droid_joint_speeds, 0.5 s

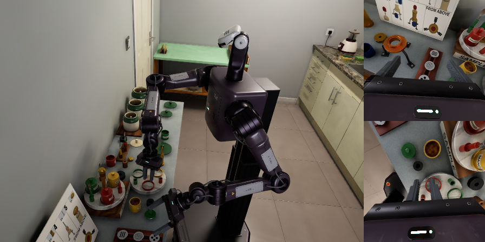R joints 85 2 -101 82 -70 -7 -66, 444 95 908, 7 12 -99, 83 -56 -1, 23. L joints -35 15 20 127 -22 -35 -150, 449 338 921, 82 3 -57, 4 -100 1, 110. Torso joints 781. Base. Camera 542 993 1832, -22 -81 -55, -97 22 7

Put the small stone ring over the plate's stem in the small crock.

[-0.09, -0.12, -0.07, -0.17, 0.08, -0.03, -0.05, 0.52, 0.00, 0.00, 0.00, 0.00, 0.00, 0.00, 0.00, 0.00, 0.000, 0.000, 0.000, 0.000]
